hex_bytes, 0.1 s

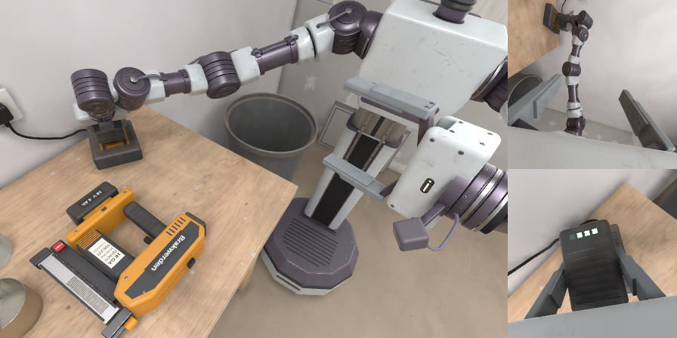R -359 551 609, -26 84 48, 88 0 47, 71. L 144 206 264, -66 14 74, -8 -99 12, 104. Camera 1526, 10 75 66, 99 -13 0

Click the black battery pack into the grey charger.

7F380C81880080080066F800800800800800800012
